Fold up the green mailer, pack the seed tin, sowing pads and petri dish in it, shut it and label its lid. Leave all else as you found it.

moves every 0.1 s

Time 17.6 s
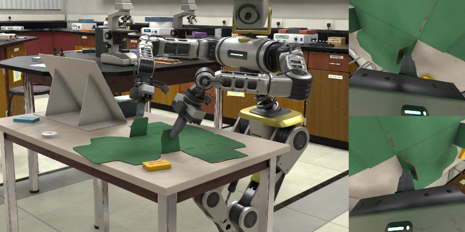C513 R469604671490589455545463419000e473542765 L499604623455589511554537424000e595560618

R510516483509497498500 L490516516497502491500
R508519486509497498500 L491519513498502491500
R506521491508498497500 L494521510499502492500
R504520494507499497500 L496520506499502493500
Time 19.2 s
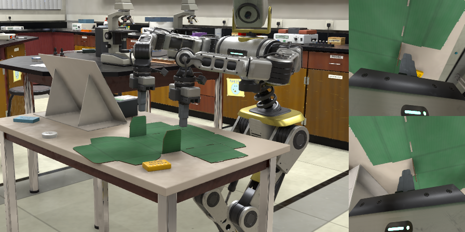C513 R471595679498600499552500415000e478532753 L508594621498600499555500416000e582549620

R537506528501500498500 L541506521501500498500
R533511531501501499500 L543511516501499498500
R529513534500502499500 L544513511501498499500
R526517537500503499500e493500528 L545517507501497500500
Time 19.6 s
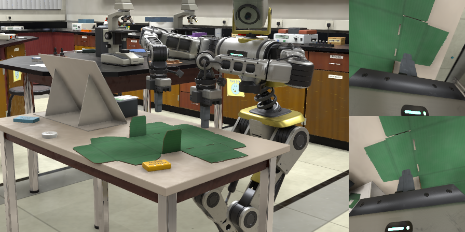C513 R487599694499600499552500414000e474533764 L528598629500600499555500417000e599551616

R524518538501504499500 L544518505501496500500
R524518538501504500500 L545519504500496500500
R524519537500503500500 L544519504500497500500
R522517535500503500500 L541517503500497499500
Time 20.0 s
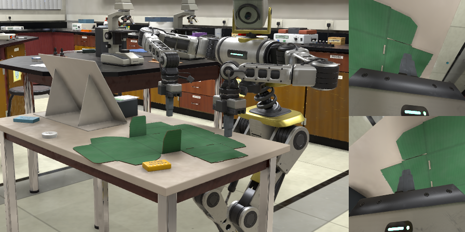C513 R497607710499600500547500412000e472534775 L547606631499600499560500420000e618552616

R519515531500503499500 L536515503501497499500
R513512521e499503513 L525511502
R507508511e500500505 L513507501
R502504504 L505504500500500500500
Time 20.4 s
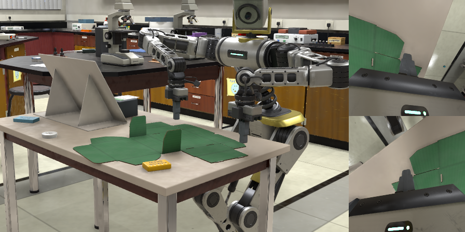C513 R503612720500600500545500410000e471535781 L559611632500600500562500421000e629551619

hold
hold
R500500500
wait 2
R501507501 L500508501
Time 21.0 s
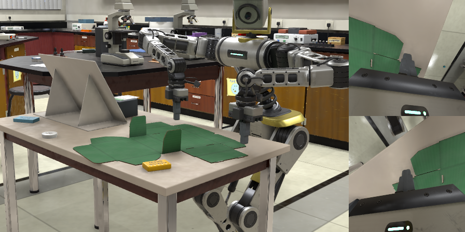C513 R503612720500600500545500411000e471535781 L559611632500600500562500421000e630551619

R502514501500501500500 L501515502
R502513500 L500514503
R502507498 L498508503
R503503495 L497503504
